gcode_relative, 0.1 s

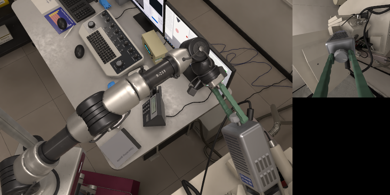R 699 295 1413, 65 -48 -58, -42 40 -81, 48. Camera 512 -118 2279, -12 44 -89, 98 19 -4

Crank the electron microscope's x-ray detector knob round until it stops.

G91 G1 X0.4 Y-0.5 Z-0.8 A-3.5 B2.8 C2.8 S39.4
